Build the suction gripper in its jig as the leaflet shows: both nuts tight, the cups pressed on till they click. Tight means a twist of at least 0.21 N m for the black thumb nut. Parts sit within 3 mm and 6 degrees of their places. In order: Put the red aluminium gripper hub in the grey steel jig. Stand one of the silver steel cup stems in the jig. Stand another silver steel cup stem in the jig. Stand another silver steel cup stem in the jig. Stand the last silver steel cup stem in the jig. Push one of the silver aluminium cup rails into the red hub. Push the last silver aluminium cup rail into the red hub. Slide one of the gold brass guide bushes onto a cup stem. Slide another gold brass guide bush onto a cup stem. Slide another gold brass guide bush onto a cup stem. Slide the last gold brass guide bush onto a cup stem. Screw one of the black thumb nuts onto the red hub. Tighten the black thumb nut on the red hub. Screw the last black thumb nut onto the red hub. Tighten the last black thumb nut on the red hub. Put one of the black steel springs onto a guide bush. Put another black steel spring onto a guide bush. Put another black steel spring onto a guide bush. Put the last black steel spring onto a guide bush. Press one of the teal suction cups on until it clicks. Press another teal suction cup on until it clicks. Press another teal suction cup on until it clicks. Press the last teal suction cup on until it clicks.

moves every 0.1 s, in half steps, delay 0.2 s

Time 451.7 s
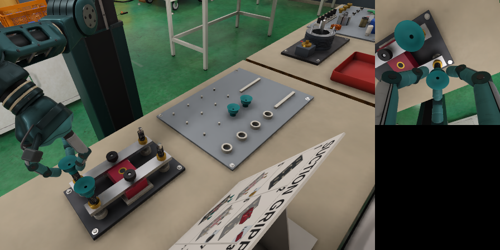C541 R432595337500600500403500525041t500471652i525514652m476514652e429541406

hold
R500490500
R500476500
R502454501
R510438508
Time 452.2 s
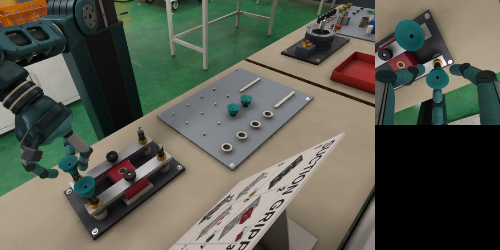C541 R432594337500600500403500525050t500467652i529516652m471517652e429541406

R534442524
R562462543
R579490553
R586514558
R588526560500498500500
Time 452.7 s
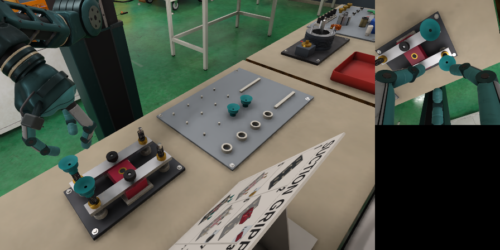C541 R441581344500600500403500525050t500467652i529516652m471517652e435545412

R586526560
R584526559
R584526559
R588524560501498498500
R588524560
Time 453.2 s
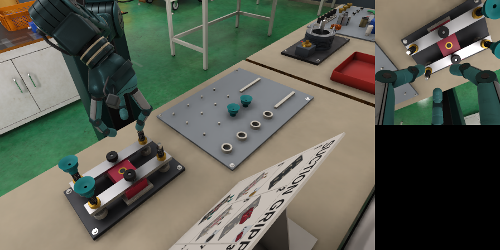C541 R465587360499600500403499524050t500467652i529516652m471517652e443552429

R586526560
R584526557
R586524558501498498500
R586524560
R584526559
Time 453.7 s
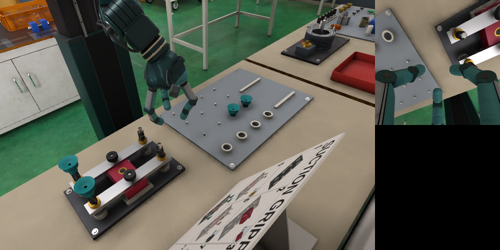C541 R489594377499600500403500523050t500467652i529516652m471517652e446554440

R586526560
R588524560
R584524557501498498500
R579522553
R572520549
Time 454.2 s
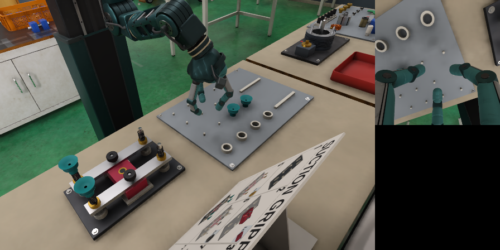C541 R513601394500600500403500523050t500467652i529516652m471517652e450554443

R558520540
R544518531
R525516519
R512512508
R506506502
